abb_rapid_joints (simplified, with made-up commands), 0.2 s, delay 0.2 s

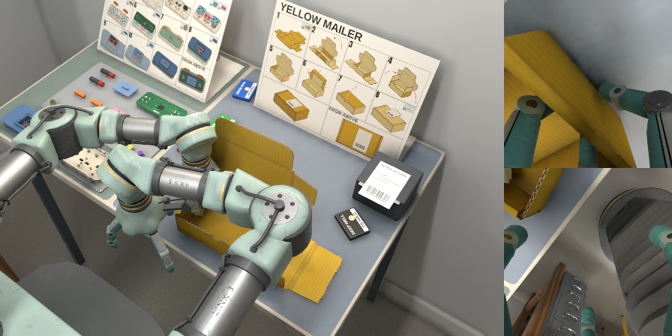R joints 98 4 -91 112 -119 105 65, 363 66 95, 5 1 -100, -98 -18 -5, 134, tips 0 -75 147, 65 38 146, -65 37 146. L joints 80 20 -81 87 -139 118 112, 531 75 21, -2 0 -100, 7 100 0, 18, tips 0 22 146, 10 -9 145, -13 -8 144. Torso joints 292. Base. Camera 24 -425 1015, 52 36 -78, 57 -82 0
T_ROB_R: MoveAbsJ [97.9,3.8,-91.1,112.1,-119.2,105.1,64.6], v10, fine, tool0;
T_ROB_R: g_MoveTo 134.2;
T_ROB_R: Set_thumb [0.0,-75.1,146.7];
T_ROB_R: Set_index [65.3,37.8,146.3];
T_ROB_R: Set_middle [-64.7,37.4,146.4];
T_ROB_L: MoveAbsJ [80.0,20.1,-80.7,87.1,-138.6,117.6,112.2], v10, fine, tool0;
T_ROB_L: g_MoveTo 17.9;
T_ROB_L: Set_thumb [0.0,22.1,145.9];
T_ROB_L: Set_index [10.3,-9.0,145.4];
T_ROB_L: Set_middle [-12.8,-7.8,143.9];
Set_torso [291.9];
Set_base [0.0,0.0,0.0];

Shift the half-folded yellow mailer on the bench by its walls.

T_ROB_R: g_MoveTo 133.9;
T_ROB_R: Set_thumb [0.0,-75.1,146.2];
T_ROB_R: Set_index [64.9,37.7,146.4];
T_ROB_R: Set_middle [-65.3,37.5,146.1];
T_ROB_L: MoveAbsJ [79.9,20.1,-80.7,87.0,-138.7,117.6,112.2], v10, fine, tool0;
T_ROB_L: g_MoveTo 44.0;
T_ROB_L: Set_thumb [0.0,30.3,146.1];
T_ROB_L: Set_index [26.6,-16.3,145.9];
T_ROB_L: Set_middle [-25.1,-15.1,146.4];
